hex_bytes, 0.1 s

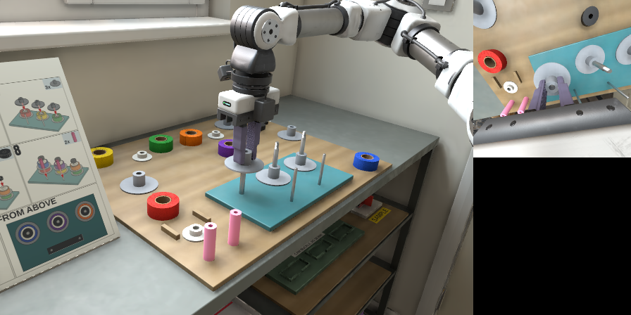R 37 300 677, 0 100 0, 69 0 72, 22. Base. Camera 404, 3 41 91, 100 -7 0

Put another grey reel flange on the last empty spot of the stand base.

8017FF82B800800800E2C800800800
